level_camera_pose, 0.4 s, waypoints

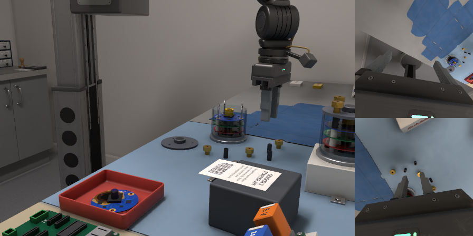R 215 201 786, 0 100 1, -60 0 -80, 32. L 355 -119 1330, 0 100 0, -18 0 -98, 110. Base. Camera 1130, 0 26 97, 100 -1 0
R554550447500600501440500420032 L589470582500600500482500402110 B500500500

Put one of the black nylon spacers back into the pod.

R556563442500600500434500425032
